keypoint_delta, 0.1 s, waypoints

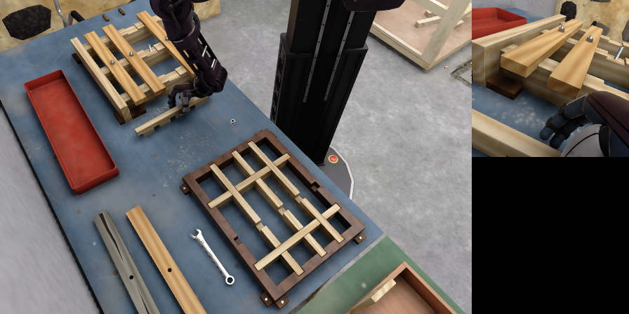R -184 846 738, -34 90 -27, -62 0 78, 31, tips 12 17 104, 20 61 105, 5 61 105, -8 34 55, -18 33 50. Base. Camera 875, 0 84 55, 100 -1 0

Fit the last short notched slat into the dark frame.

R500500500489500514511500486t500509500i500490500m500490500r500500499l500500500 B500500500
